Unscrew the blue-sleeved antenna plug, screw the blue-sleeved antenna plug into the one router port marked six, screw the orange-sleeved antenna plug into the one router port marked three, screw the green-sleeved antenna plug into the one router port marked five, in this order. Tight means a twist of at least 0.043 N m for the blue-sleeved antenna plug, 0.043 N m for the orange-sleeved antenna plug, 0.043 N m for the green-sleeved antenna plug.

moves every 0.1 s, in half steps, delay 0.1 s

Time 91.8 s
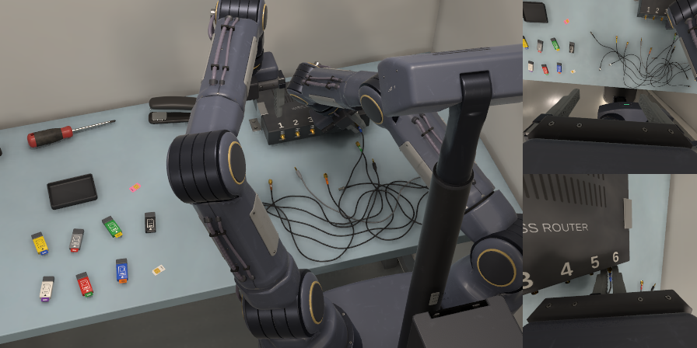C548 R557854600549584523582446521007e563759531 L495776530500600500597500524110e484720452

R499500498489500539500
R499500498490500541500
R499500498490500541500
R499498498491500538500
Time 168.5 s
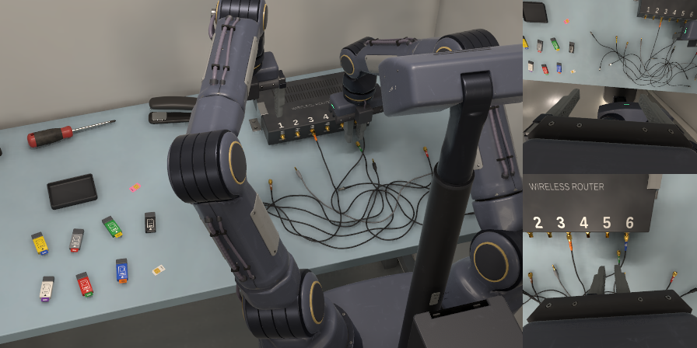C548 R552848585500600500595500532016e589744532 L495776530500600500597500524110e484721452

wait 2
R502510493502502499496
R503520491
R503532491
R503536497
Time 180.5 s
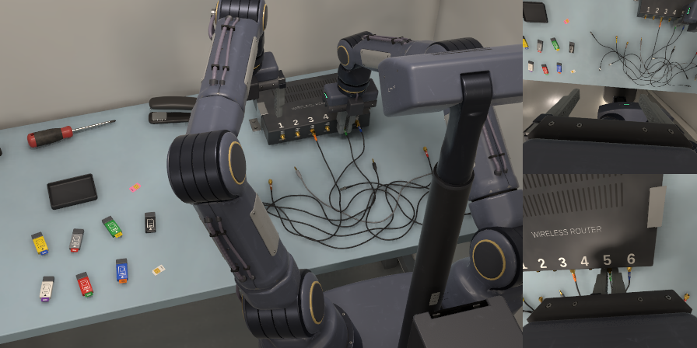C548 R548854597487599497596513524007e592756542 L495776530500600500597500524110e484721452

R501500497490500535500
R499498498492500534500
R499498498492500534500
R499498498491500532500
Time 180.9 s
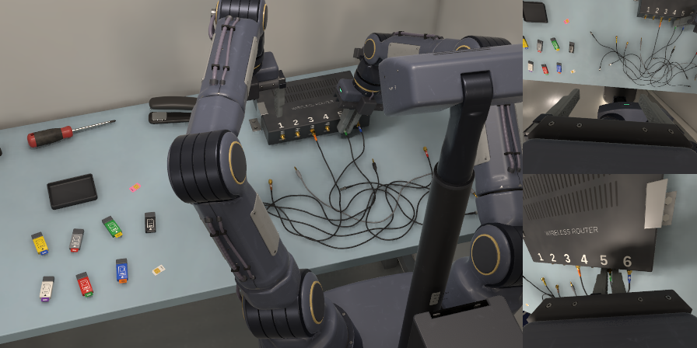C548 R547854597463592491589539522007e605759545 L495776530500600500597500524110e484721452

R501498497494500521500
R501498497499500509500
hold
hold
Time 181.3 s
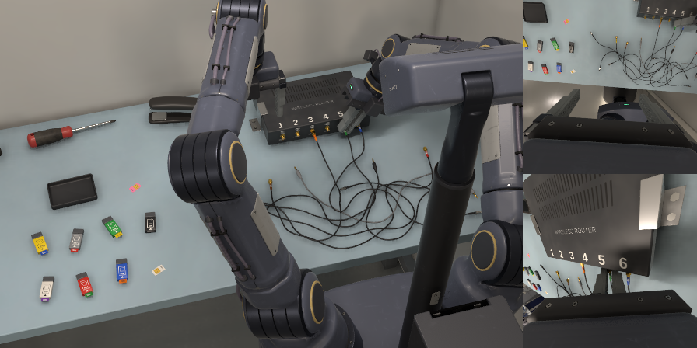C548 R547854597451586488584550521007e610761547 L495776530500600500597500524110e484721452

R501498497501500497510
R501498497502500493509
R501500497503500482500
R501500497506500473500
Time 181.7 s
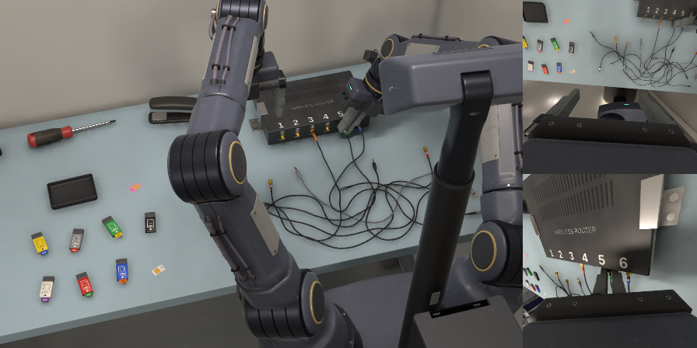C548 R547854597454588489586547521016e607760546 L495776530500600500597500524110e484721452

R500498500510500465500
R502498499511500461500
R502498499511500461500
R501498497510500459500
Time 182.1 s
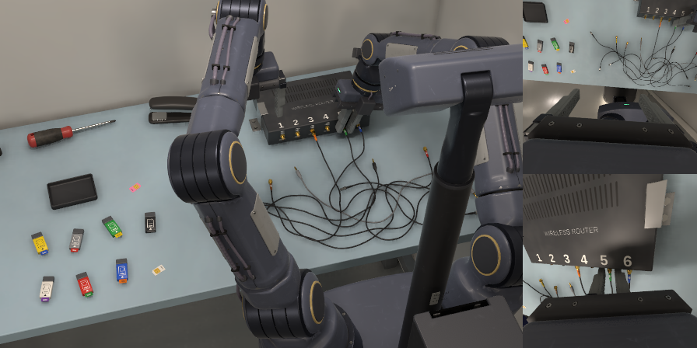C548 R548854597477597494594523524016e594756542 L495776530500600500597500524110e484721452

R502498499510500459500
R504500499511500461500
R504500499511500461500
R501498497511500461500
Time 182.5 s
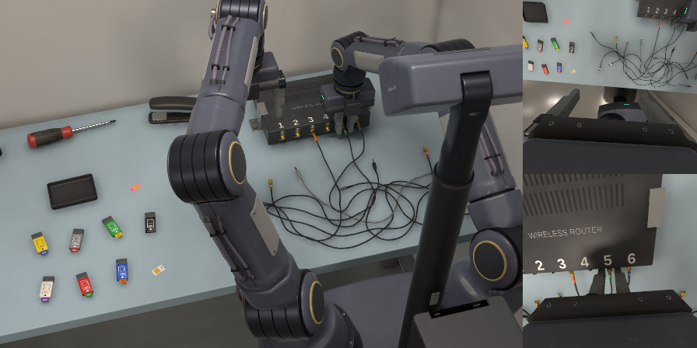C548 R548854597506600502597494524016e579756538 L495776530500600500597500524110e484721452

R501498497510500459500
R504498499510500459500
R504498499511500461500
R502498499509500463484
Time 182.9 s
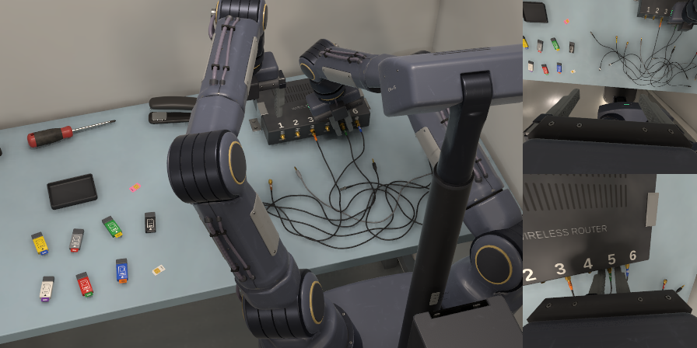C548 R548854597534594508591465523016e564763534 L495776530500600500597500524110e484721452

R501498497507500475500
R501500497
R504498499497500511500
R502500499493500530500
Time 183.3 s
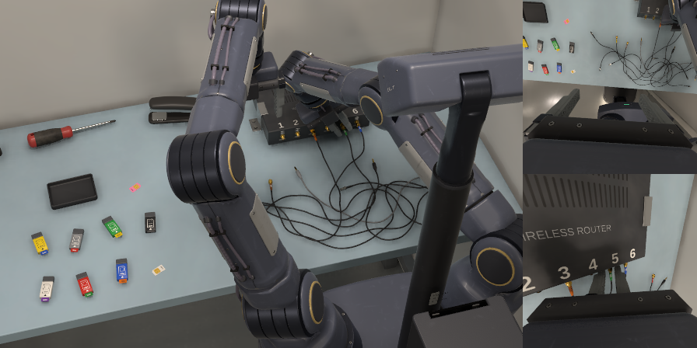C548 R548854597547587512585451521009e561765533 L495776530500600500597500524110e484721452

R501500497489500539500
R499500498490500541500
R499500498490500541500
R499500498491500538500
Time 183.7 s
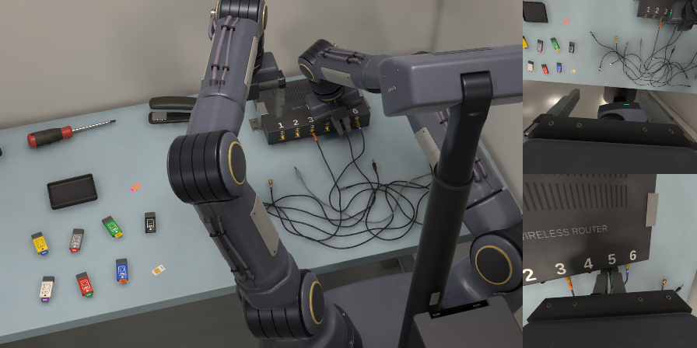C548 R548854597521598505595478524007e574758537 L495776529500600500597500524110e484721452

R499500498491500538500
R499500498489500539500
R499498498489500539500
R499498498491500538500
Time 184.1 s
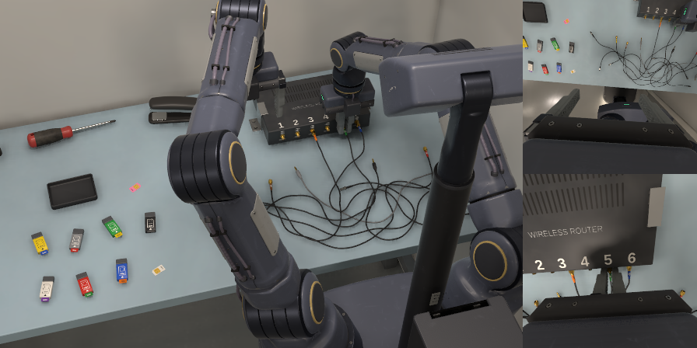C548 R548854597492600498597508524007e589756541 L495776530500600500597500524110e484721452

R499498498491500538500
R499498498491500538500
R499498498491500538500
R500498500491500537500
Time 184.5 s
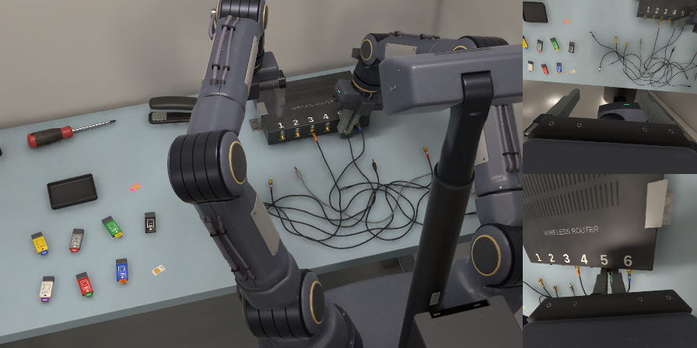C548 R547854597464593491590537523007e605759545 L495776530500600500597500524110e484721452

R502498499495500523500
R502498499
hold
hold
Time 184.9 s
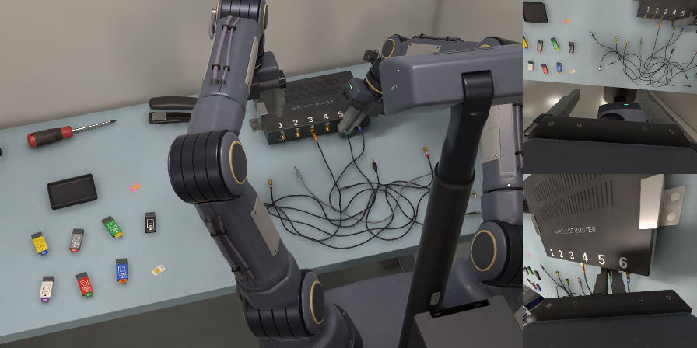C548 R547854597452587488584550521007e610761547 L495776530500600500597500524110e484721452

hold
hold
R502498499501500497510
R502498499501500496509
R502500499503500484500
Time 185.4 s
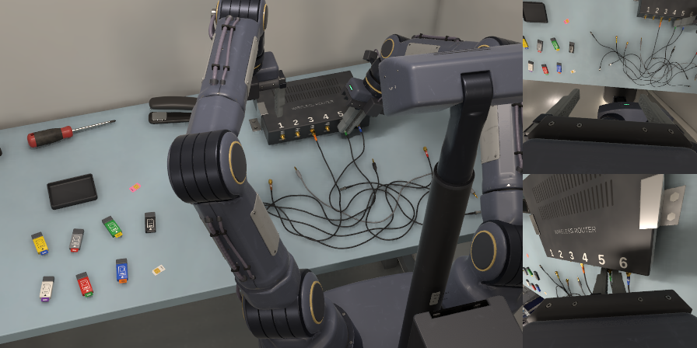C548 R547854597453587488585549521007e609761547 L495776530500600500597500524110e484721452

R502500499508500472500
R502500499509500463500
R501498497509500462500
R501498497511500461500
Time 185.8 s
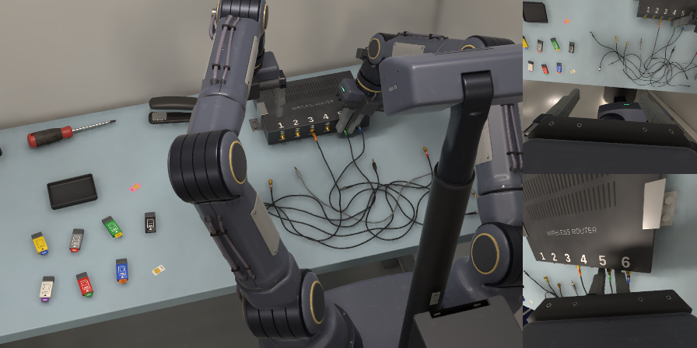C548 R548854597471595492593530523016e597757543 L495776530500600500597500524110e484721452

R501498497511500461500
R501498497511500461500
R504500499511500461500
R502498499510500459500
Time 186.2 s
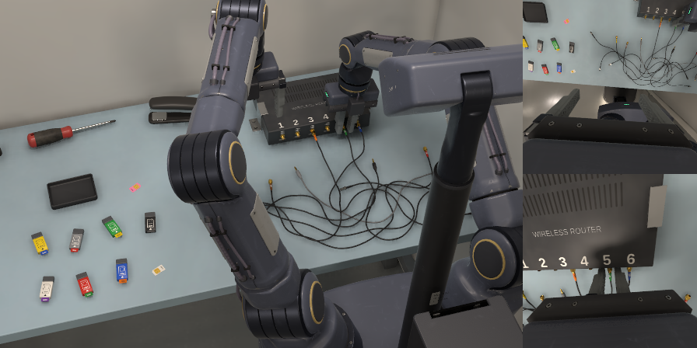C548 R548854597498600499597502524016e582756539 L495776530500600500597500524110e484721452

R501500497510500459500
R501498497511500461500
R504498499511500461500
R504498499511500461500
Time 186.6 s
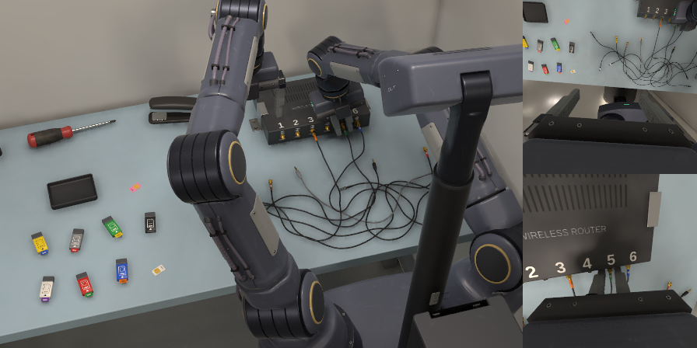C548 R548854597527596507593472523016e568761535 L495776530500600500597500524110e484721452

R504500499509500462484
R501498497506500473500
hold
R504498499500500513500
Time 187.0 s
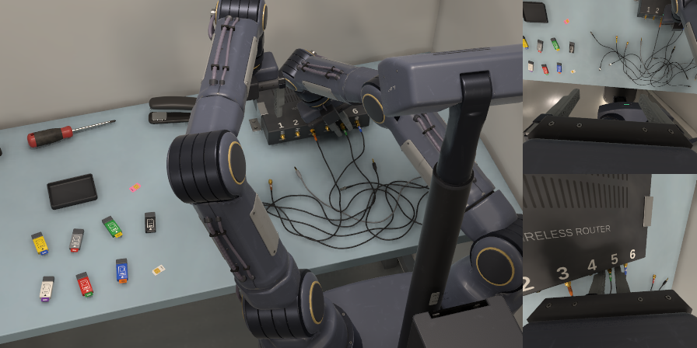C548 R548854597548587511585451521014e559767532 L495776530500600500597500524110e484721452

R502500499493500532500
R502500499489500539500
R501500497490500541500
R501500497490500541500
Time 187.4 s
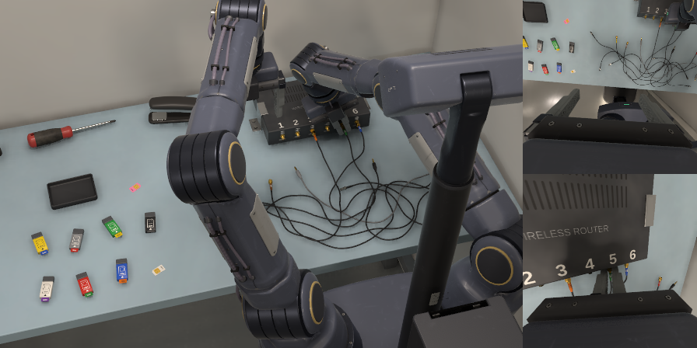C548 R548854597529596507593470523007e570759535 L495776529500600500597500524110e484721452

R499500498490500541500
R499500498489500539500
R499500498489500539500
R499500498491500538500
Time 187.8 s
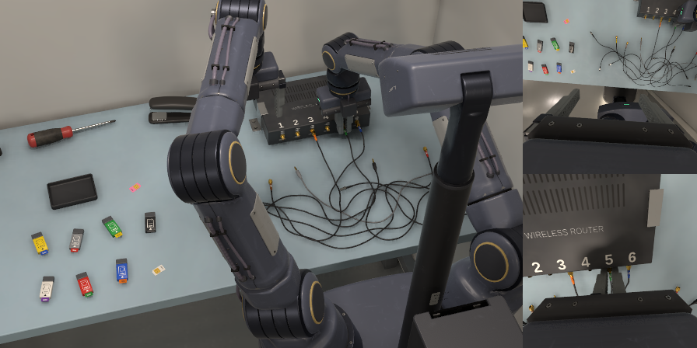C548 R548854597500600500597501524007e585756540 L495776530500600500597500524110e484721452

R499500498491500538500
R499500498489500539500
R499500498490500541500
R499500498492500540500
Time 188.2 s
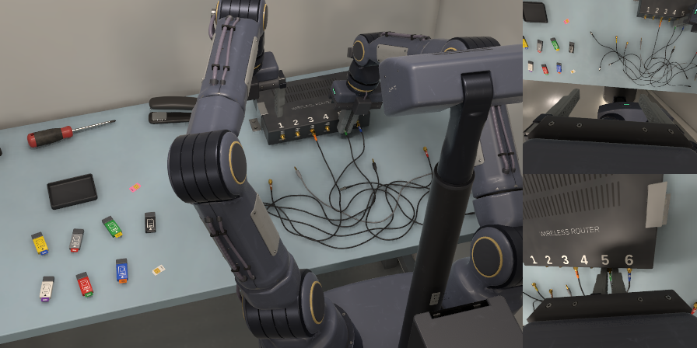C548 R547854597471596493593529523007e601757544 L495776530500600500597500524110e484721452

R500500500492500536500
R500498500495500523500
hold
hold
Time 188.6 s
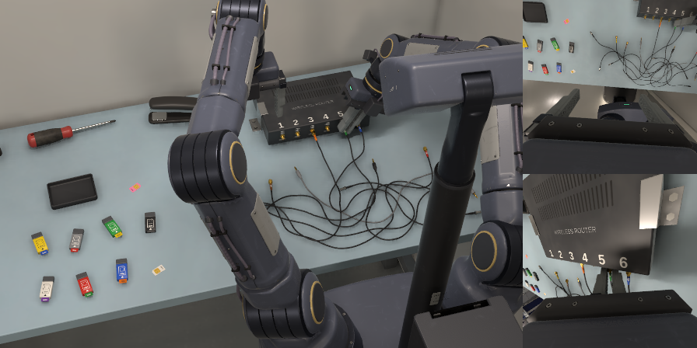C548 R547854597451587488584550521007e610761547 L495776530500600500597500524110e484721452

hold
R502500499501500497510
R502500499501500496509
R502500499503500484500
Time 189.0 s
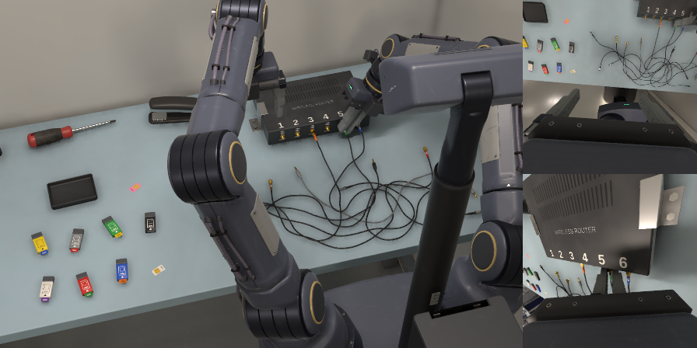C548 R547854597453587488585549521007e609761546 L495776530500600500597500524110e484721452

R501500497508500472500
R499498496510500465500
R501498497511500461500
R502500499510500459500
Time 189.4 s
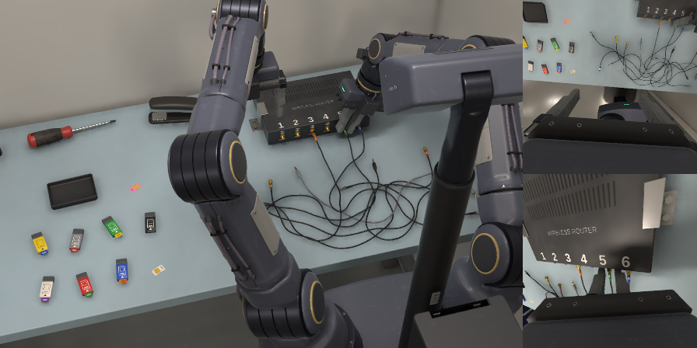C548 R548854597470595493592530523016e597756543 L495776530500600500597500524110e484721452

R502500499511500461500
R502498499511500461500
R503498497511500461500
R501498497510500459500
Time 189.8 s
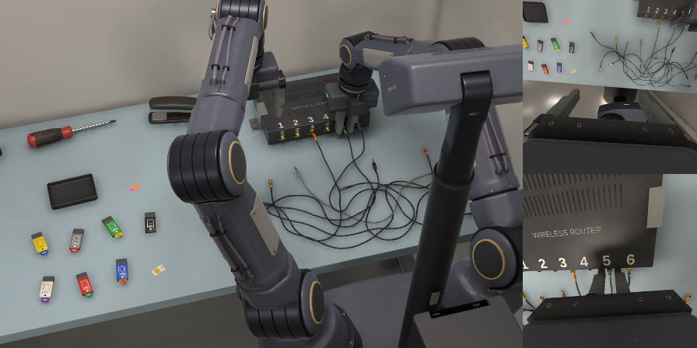C548 R548854597499600500597501524016e582756539 L495776530500600500597500524110e484721452

R504500499510500459500
R502498499511500461500
R502498499509500462500
R502498499511500461500
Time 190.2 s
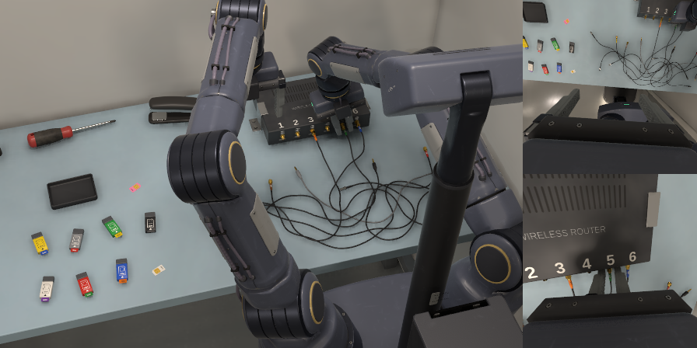C548 R548854597526596507593473523016e568761535 L495776530500600500597500524110e484721452

R503500497509500462484
R503498497507500475500
hold
R502498499497500511500
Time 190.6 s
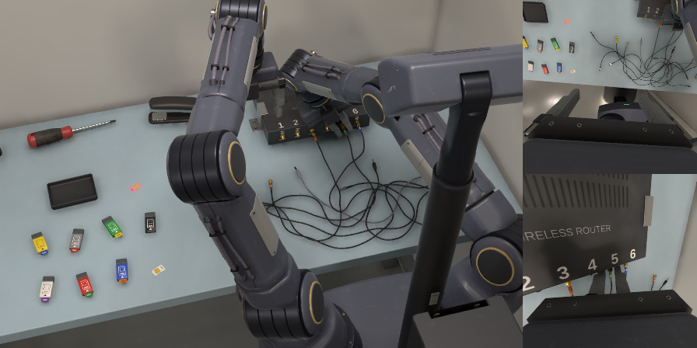C548 R548854597547587512585452521012e560766532 L495776530500600500597500524110e484721452

R501500497493500530500
R499500498491500538500
R501500497489500539500
R499500498489500539500
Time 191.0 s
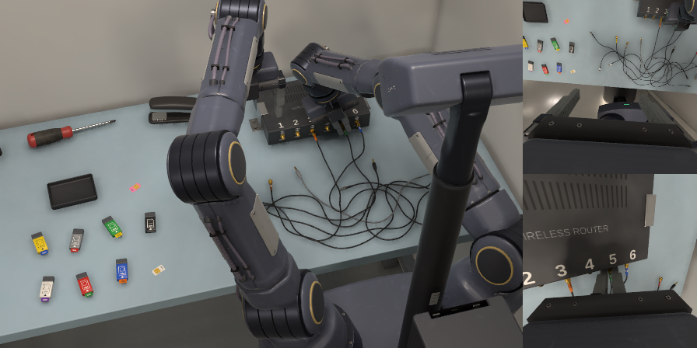C548 R548854597529596507593471523007e570759535 L495776529500600500597500524110e484721452

R499500498490500541500
R499500498490500541500
R499498498491500538500
R500498500491500538500
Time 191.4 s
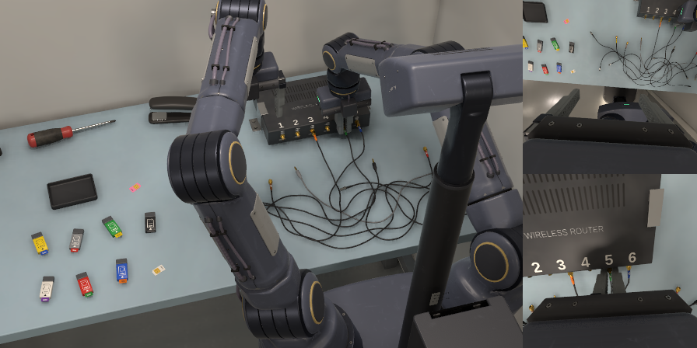C548 R548854597499600500597501524007e585756540 L495776530500600500597500524110e484721452

R499498498491500538500
R500498500491500538500
R500498500491500538500
R500498500489500539500
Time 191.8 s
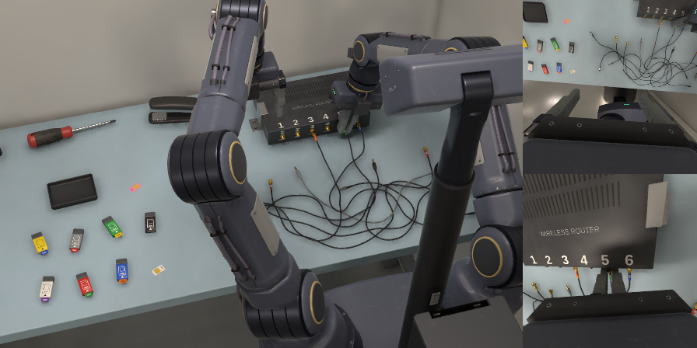C548 R547854597471595493593530523007e601757544 L495776530500600500597500524110e484721452

R500498500492500536500
R502498499496500522500
R502498499
R502498499500500500500
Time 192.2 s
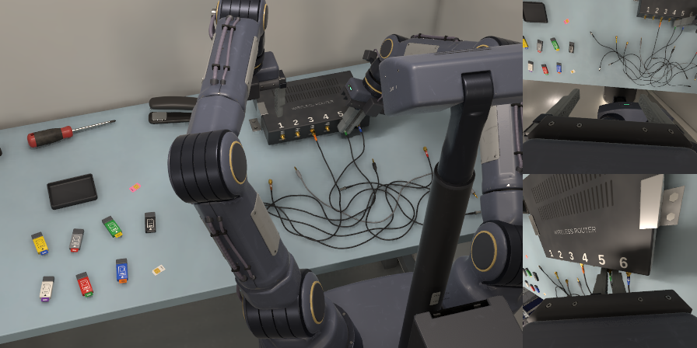C548 R547854597452587488584550521007e610761547 L495776530500600500597500524110e484721452

hold
R502498499500500500510
R502498499501500497509
R502498499503500495500
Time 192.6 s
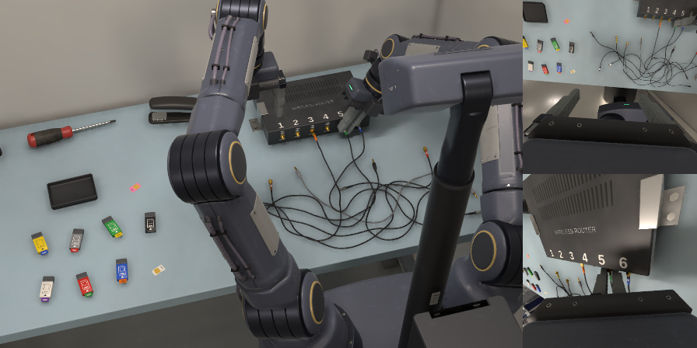C548 R547854597452587488584550521008e609761547 L495776530500600500597500524110e484721452

R499500498503500484500
R501500496506500473500
R499500496509500463500
R502498499511500461500
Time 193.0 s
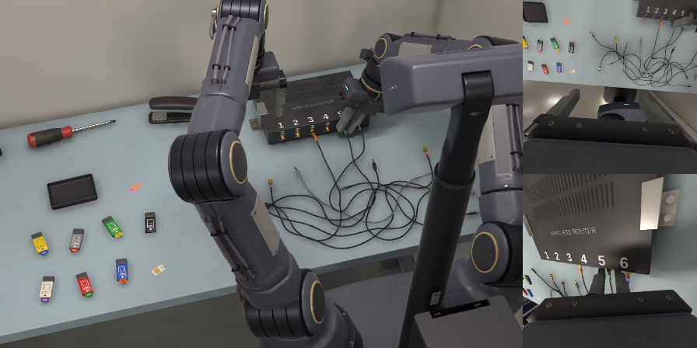C548 R547854597464593491590537522016e601757544 L495776530500600500597500524110e484721452

R502498499511500461500
R504498499511500461500
R504500499511500461500
R501500497510500459500
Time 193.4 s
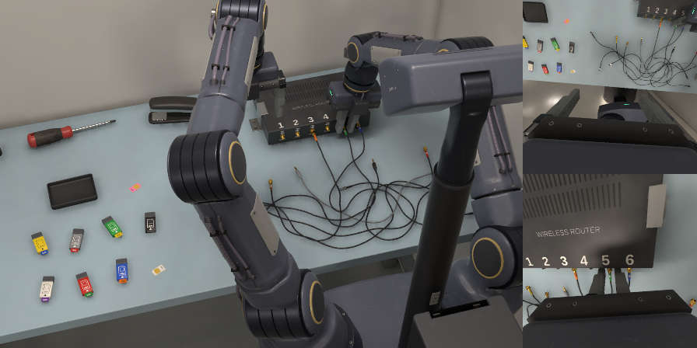C548 R548854597491600498597509524016e586755540 L495776530500600500597500524110e484721452

R501500497510500459500
R501498497510500459500
R502498499511500461500
R504498499511500461500
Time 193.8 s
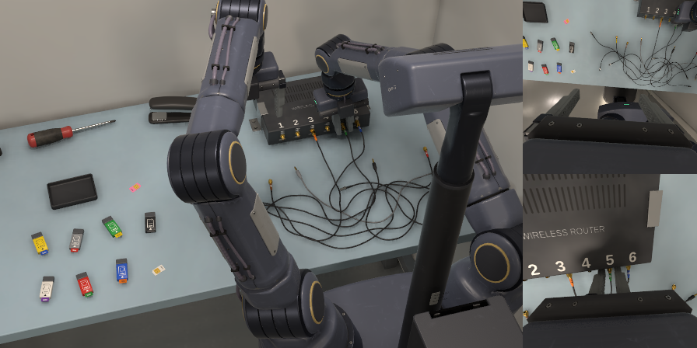C548 R548854597520598505595479524016e571759536 L495776530500600500597500524110e484721452

R504498499509500462500
R502498499509500462484
R502498499507500475500
hold
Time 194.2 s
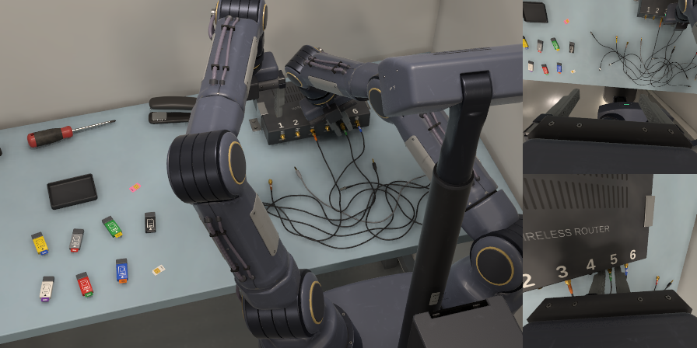C548 R548854598545588511586453522016e560766532 L495776530500600500597500524110e484721452

R504498499497500511500
R501500497493500530500
R501500497491500538500
R501500497490500541500
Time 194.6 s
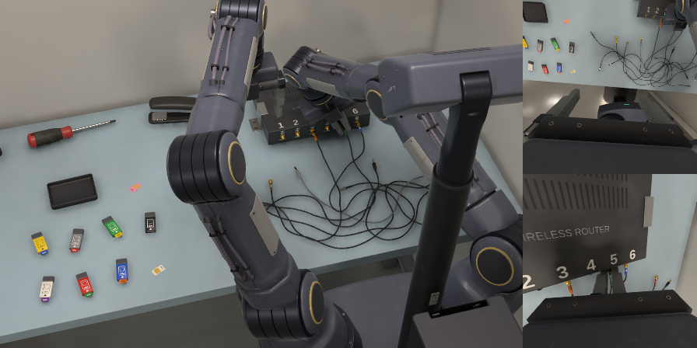C548 R548854597535593509590464523007e567761534 L495776530500600500597500524110e484720452

R501500497489500539500
R501500497489500539500
R501500497489500539500
R501500497491500538500
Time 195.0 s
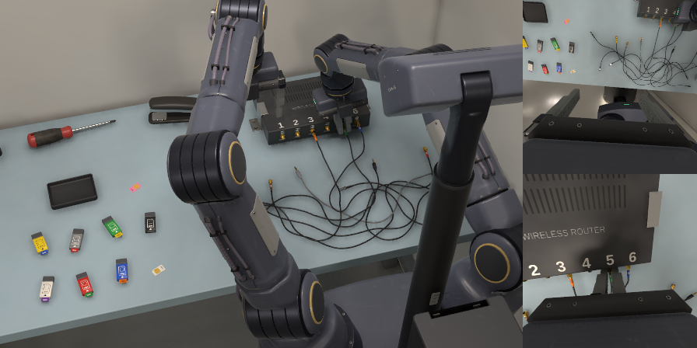C548 R548854597507600502597493524007e582756539 L495776530500600500597500524110e484721452

R501500497491500538500
R501500497489500539500
R501500497489500539500
R501498497491500538500
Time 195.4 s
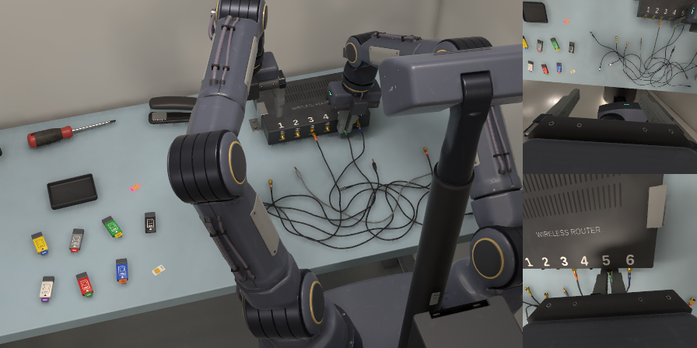C548 R547854597478597494594523523007e597756543 L495776530500600500597500524110e484721452

R501498497491500538500
R501498497491500537500
R501498497495500523500
hold
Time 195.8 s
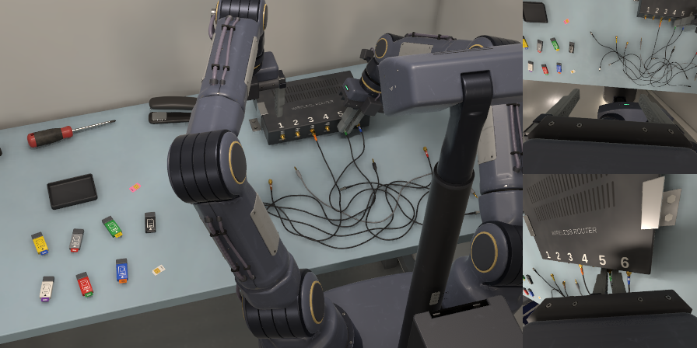C548 R547854597453587489585549521007e609761546 L495776530500600500597500524110e484721452

hold
hold
R501498497499500498510
R501500497501500496509
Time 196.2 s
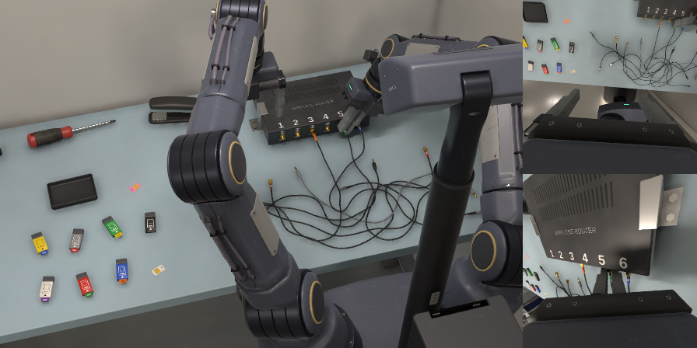C548 R547854597452587489584549521007e609761546 L495776530500600500597500524110e484721452

R501500497503498484500
R501500497506498473500
R499498498510500465500
R502498499511500461500
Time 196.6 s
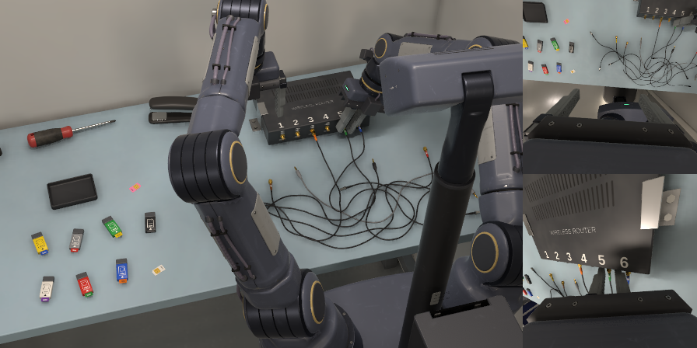C548 R547854597464593491590537523016e601757544 L495776530500600500597500524110e484721452

R502498499511500461500
R502500499511500461500
R502498499510500459500
R501498497510500459500
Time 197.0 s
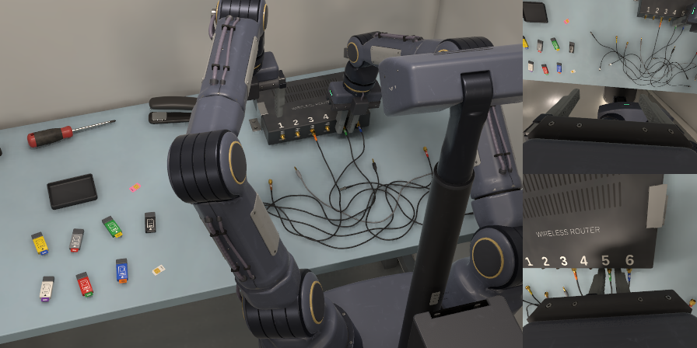C548 R548854597491600498597509524016e586756540 L495776530500600500597500524110e484721452

R501498497511500461500
R503500497511500461500
R504500499511500461500
R502498499511500461500
